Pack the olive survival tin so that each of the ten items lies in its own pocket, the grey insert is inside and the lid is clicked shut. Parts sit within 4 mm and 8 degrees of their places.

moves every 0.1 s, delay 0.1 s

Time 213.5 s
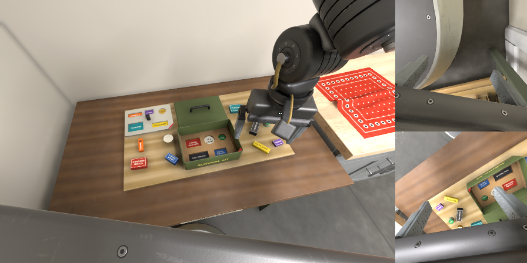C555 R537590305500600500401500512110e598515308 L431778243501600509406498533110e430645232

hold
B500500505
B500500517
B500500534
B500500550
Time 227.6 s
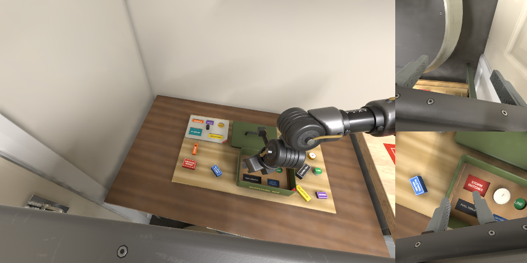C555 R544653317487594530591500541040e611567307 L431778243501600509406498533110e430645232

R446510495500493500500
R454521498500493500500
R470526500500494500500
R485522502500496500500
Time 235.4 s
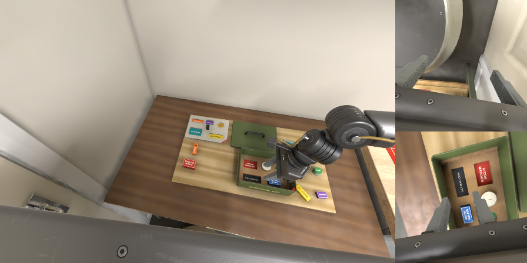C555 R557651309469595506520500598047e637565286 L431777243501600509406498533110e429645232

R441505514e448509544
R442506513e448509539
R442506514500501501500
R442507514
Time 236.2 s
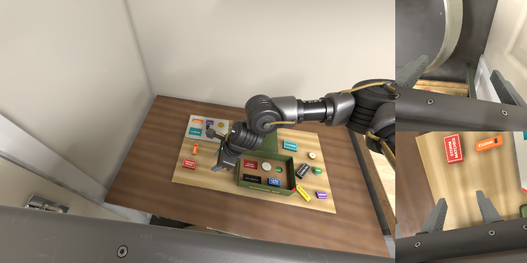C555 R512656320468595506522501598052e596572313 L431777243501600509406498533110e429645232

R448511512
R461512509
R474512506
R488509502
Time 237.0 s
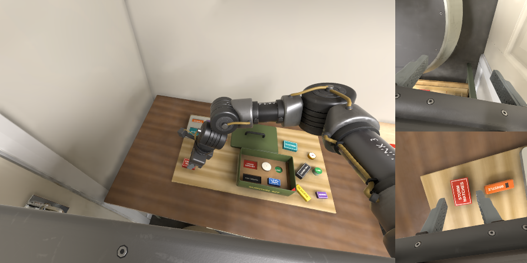C555 R492662324468595507523500597052e572578317 L431777243501600509406498533110e429645232

R496513501500503501500
R494519501500503501500
R493519502
R494516502500501500500
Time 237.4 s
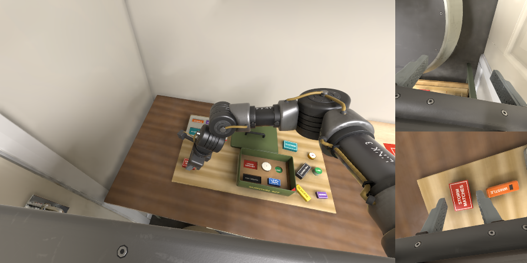C555 R490667325468594508526500597052e572581316 L431777243501600509406498533110e429645232

R497511501
hold
hold
hold
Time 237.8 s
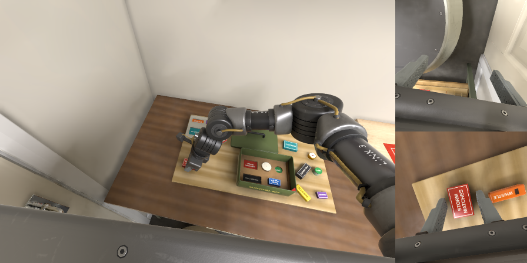C555 R489670325468594508527500596052e570584315 L431777243501600509406498533110e430645232

R500500500501500500482
hold
hold
hold
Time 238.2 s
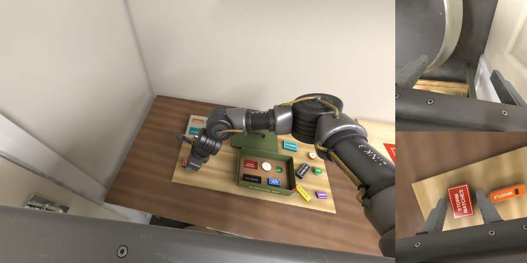C555 R489671325468594509526500596052e570584315 L431777243501600509406498533110e429645232

hold
hold
hold
hold
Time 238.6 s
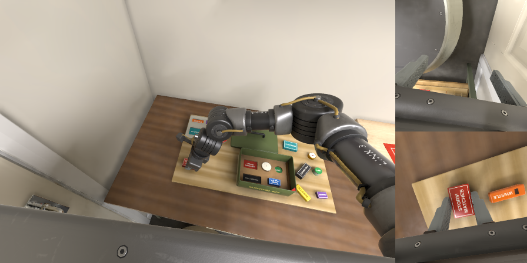C555 R489670325468594509526500596035e570584315 L431777243501600509406498533110e429645232

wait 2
R502491500
R506482500
R520472500e522478505
R536470498499499500500e537475503
R550473498e549475499
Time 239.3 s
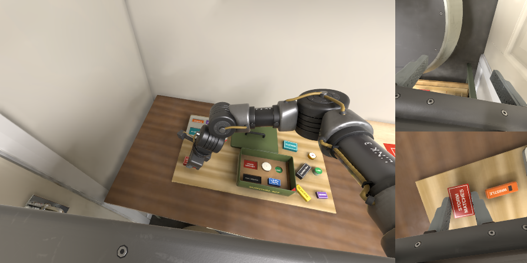C555 R492665325468594509526499596035e573580316 L431778243502600509406499533110e430645232

R556479498
R560484498500499500500
R561486498500498500500
R561488497
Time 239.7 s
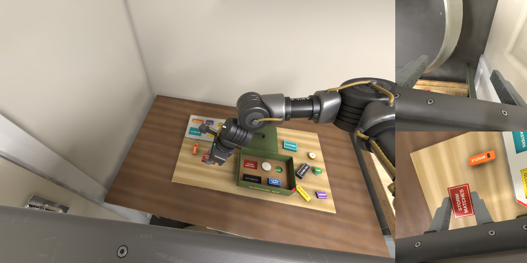C555 R512656325468594509525500597035e593572315 L431777243501600509406498533110e429645232

R561488499500498500500
R562489498
R561490498500498500500
R558495498
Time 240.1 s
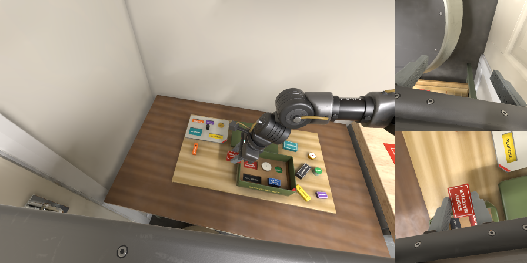C555 R536651324467594508523500597035e615567305 L431777243501600509406498533110e429645232

R553502499e538492469
R537510499499499500500
R519514500
R506512500
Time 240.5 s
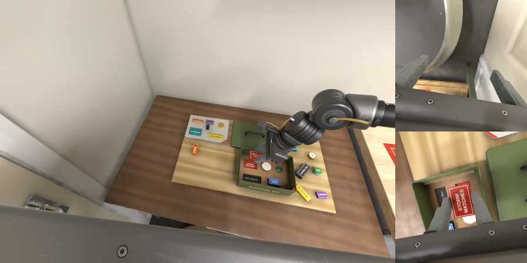C555 R555651323467594508522500598035e630564293 L431777243501600509406498533110e429645232

R501506501500500499500
hold
hold
hold
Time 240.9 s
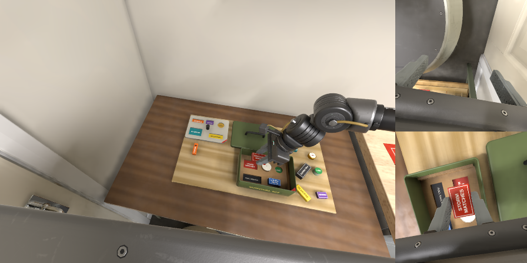C555 R557654323467594507521500598035e630566293 L431777243501600509406498533110e429645232

R498507501
R494516501
R491526502
R489529502
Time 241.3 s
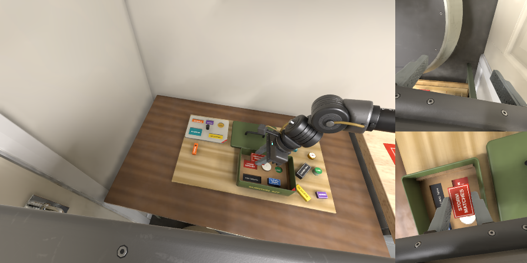C555 R556657324467594507521500598035e629567293 L431777243501600509406498533110e429645232

R492526502
R496519501
R499514500
R500511499
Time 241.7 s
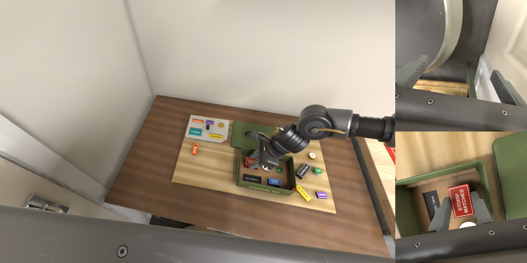C555 R553667324467594507521500598035e625575295 L431777243501600509406498533110e429645232

hold
R500502500
hold
hold
R500500500500500500508
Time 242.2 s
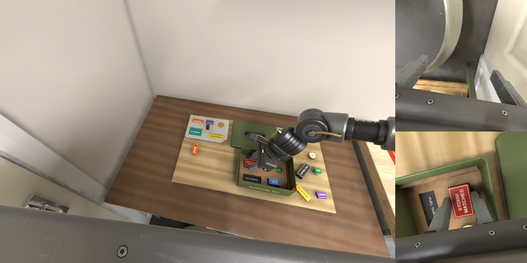C555 R553669324467594507521500598035e625576295 L431777243501600509406498533110e429645232

hold
hold
hold
R501495500
R502488500
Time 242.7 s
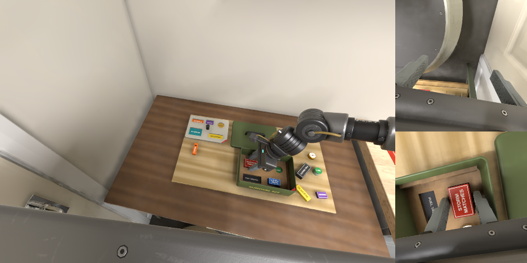C555 R553669324467594507521500598043e625576295 L431777243501600509406498533110e429645232

R505475499
R508462498500502500500
R518458497500506500500
R532463495500512500500e529472477
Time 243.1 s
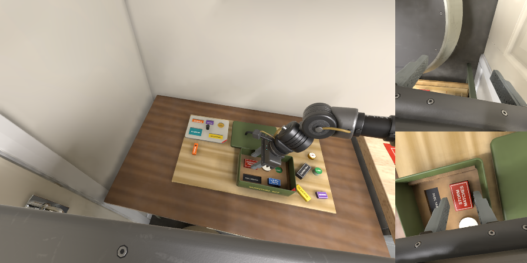C555 R555661324467594507522500598043e628571294 L431777243501600509406498533110e429645232

R546478493500516500500
R555492492500518500500
R559502492499518500500
R559507491499518500500
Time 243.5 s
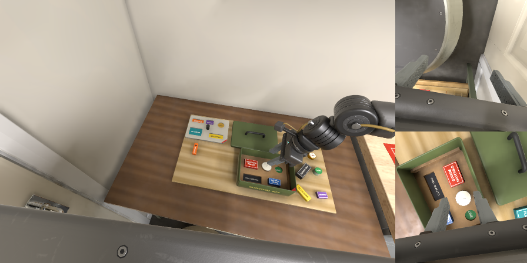C555 R570651322469594514539500592043e640563282 L431777243501600509406498533110e429645231

R558509492500518500500
R557509492500518499500
R558509491500518499500
R558509492500518500500e515494462
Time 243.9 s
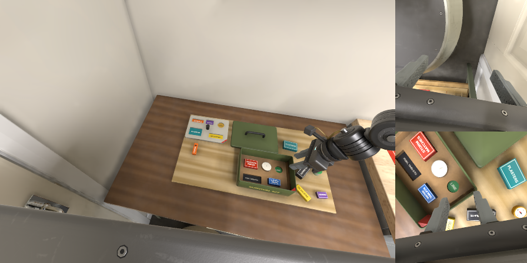C555 R592654319473594520560500580043e650563265 L431777243501600509406498533110e429645231

R557511492500518500500
R553512493500517500500
R543514494500514499500
R529513497500511499500
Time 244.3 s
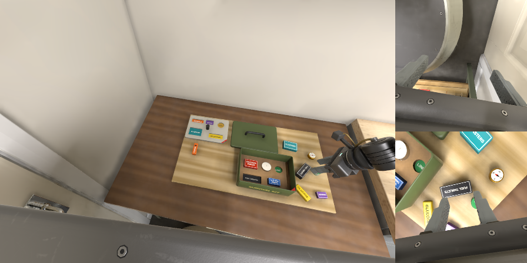C555 R613658316479594525577501564043e655562252 L431778243501600509406498533110e429645232

R515510499
R506506500500503500500
hold
R499500500
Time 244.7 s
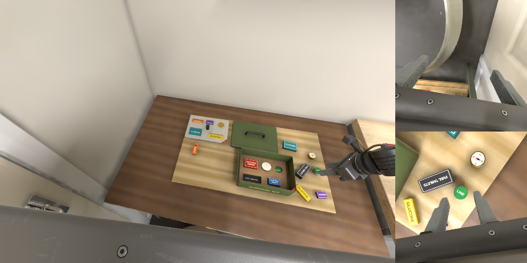C555 R622662315482595527583500556043e655563248 L431778243501600509406498533110e430645232

hold
hold
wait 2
R499500501
hold
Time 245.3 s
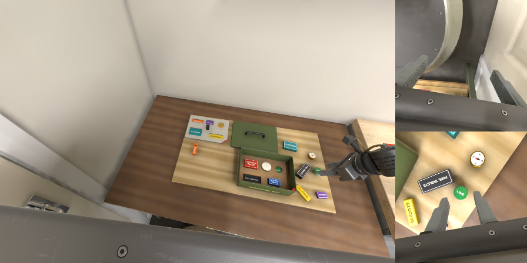C555 R622662315482594527583500556043e655563248 L431778243501600509406498533110e429645232

hold
hold
R498506501
R497512503
R496518504
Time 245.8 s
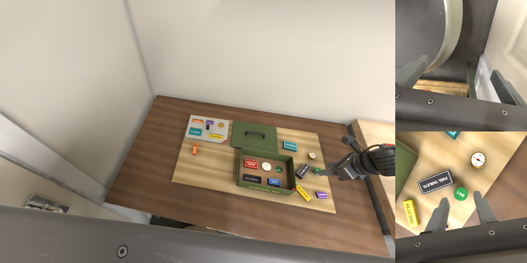C555 R621664315482594527583500556043e655563249 L431778243501600509406498533110e430645232

R496519505
R496516504
R498510503
hold
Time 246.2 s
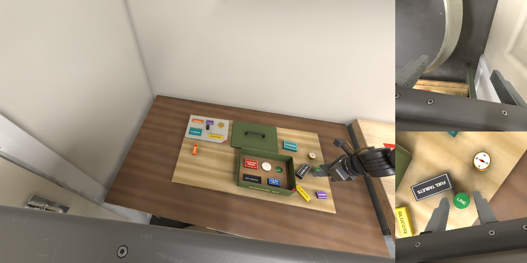C555 R620670317482594527583500556043e653566253 L431778243501600509406498533110e429645232

hold
hold
R500500500500500500483
hold
hold
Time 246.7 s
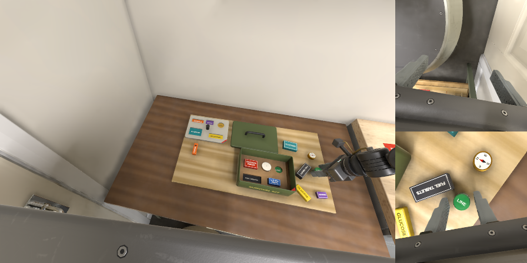C555 R620671317482594527583500556032e653567253 L431778243501600509406498533110e429645232

hold
R500500500500500500497
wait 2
R500492500500500499496
R499484500500502499508
R496474500500507500500
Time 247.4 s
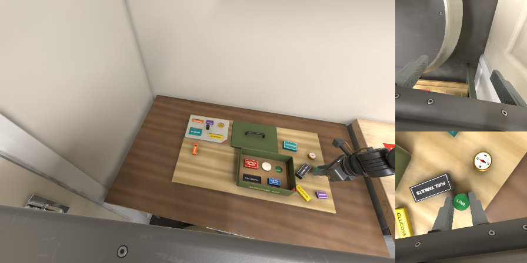C555 R620670317482595527583500556027e653567253 L431778243501600509406498533110e429645232

R491469500500513501500
R483467500500517500500
R475470499499519500500
R467477499499519500500e497492517
